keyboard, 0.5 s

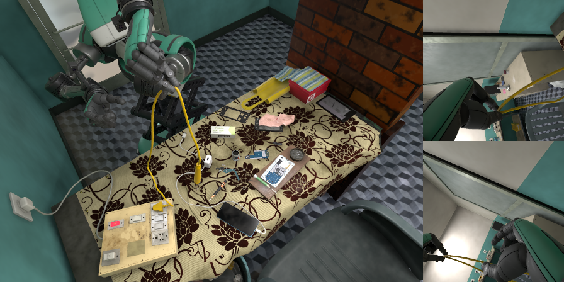R -283 475 454, 89 -31 -33, -34 2 -94, 21, tips 15 22 124, 15 72 125, 6 43 74, -10 40 66, -21 39 59. L -103 341 386, 66 66 -36, 45 4 89, 0, tips 16 -38 126, 17 -54 126, 6 -45 62, -10 -43 56, -22 -42 51. Camera 937, -6 81 58, 100 7 0

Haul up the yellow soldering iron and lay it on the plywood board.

R> a2 r57 w19 k2 q3 l5 L> a50 r17 w44 i3 q5 j6
